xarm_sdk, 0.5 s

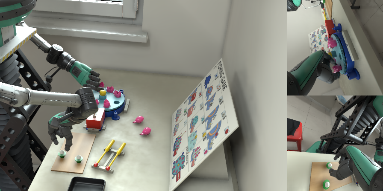R 252 -182 835, 1 1 -100, -89 46 0, 20, tips 15 23 124, 16 71 125, 6 43 74, -10 40 66, -21 39 60. L 276 215 832, 69 45 -56, -54 84 0, 11, tips 14 -28 124, 15 -63 125, 6 -45 63, -11 -43 56, -22 -41 51. Base. Camera 597 -1025 1549, -9 86 -51, 99 14 5
right.set_servo_cartesian([252.4, -181.5, 835.0, -179.9, 0.6, -117.6])
right.set_gripper_position(174)
right.move_thumb(14.9, 22.5, 124.0)
right.move_index(15.5, 70.9, 124.9)
right.move_middle(6.2, 43.5, 74.4)
right.move_ring(-9.9, 40.3, 66.4)
right.move_little(-21.0, 39.2, 59.6)
left.set_servo_cartesian([276.1, 214.8, 832.2, 179.7, 55.8, -147.2])
left.set_gripper_position(96)
left.move_thumb(14.4, -27.8, 123.9)
left.move_index(15.2, -62.8, 125.0)
left.move_middle(6.3, -44.5, 62.9)
left.move_ring(-10.5, -42.7, 56.1)
left.move_little(-22.1, -41.4, 51.0)
base.move(0.0, 0.0, 0.0)

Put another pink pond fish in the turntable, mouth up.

right.set_servo_cartesian([252.5, -181.6, 835.1, -179.9, 0.6, -117.6])
right.move_thumb(15.0, 22.4, 124.0)
right.move_middle(6.2, 43.5, 74.5)
right.move_ring(-9.9, 40.3, 66.5)
right.move_little(-21.5, 38.7, 58.9)
left.set_servo_cartesian([272.8, 211.7, 830.2, 178.6, 61.9, -148.2])
left.set_gripper_position(0)
left.move_thumb(15.2, -38.6, 121.0)
left.move_index(16.5, -52.9, 122.2)
left.move_ring(-10.8, -43.0, 56.0)
left.move_little(-21.4, -40.6, 51.7)
